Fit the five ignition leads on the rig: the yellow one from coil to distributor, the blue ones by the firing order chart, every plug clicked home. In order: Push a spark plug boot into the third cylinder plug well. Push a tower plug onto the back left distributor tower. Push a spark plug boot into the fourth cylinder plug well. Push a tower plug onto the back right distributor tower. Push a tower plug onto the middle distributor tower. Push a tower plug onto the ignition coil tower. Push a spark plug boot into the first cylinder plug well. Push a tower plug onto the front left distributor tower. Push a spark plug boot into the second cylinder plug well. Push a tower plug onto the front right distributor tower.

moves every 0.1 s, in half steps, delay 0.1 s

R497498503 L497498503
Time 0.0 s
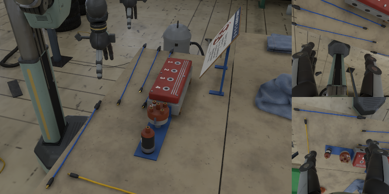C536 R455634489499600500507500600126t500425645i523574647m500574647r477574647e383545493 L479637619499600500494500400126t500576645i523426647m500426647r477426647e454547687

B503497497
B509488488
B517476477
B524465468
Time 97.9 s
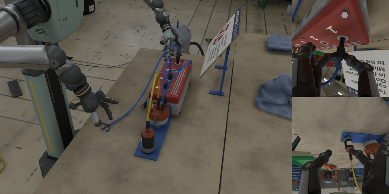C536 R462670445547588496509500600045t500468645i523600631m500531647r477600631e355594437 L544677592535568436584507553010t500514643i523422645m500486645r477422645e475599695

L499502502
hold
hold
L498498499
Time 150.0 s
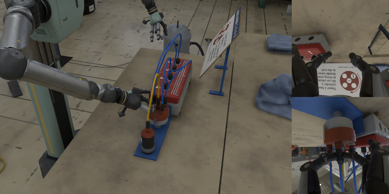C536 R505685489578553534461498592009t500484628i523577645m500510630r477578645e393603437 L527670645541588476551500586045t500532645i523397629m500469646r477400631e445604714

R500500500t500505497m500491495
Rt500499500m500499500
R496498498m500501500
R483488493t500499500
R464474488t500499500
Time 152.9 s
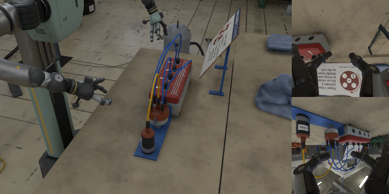C536 R458670487578552534462498592050t500466631i523602629m500533632r477600632e337596444 L527670645541588476551500586045t500532645i523397629m500469646r477400631e445603714

done
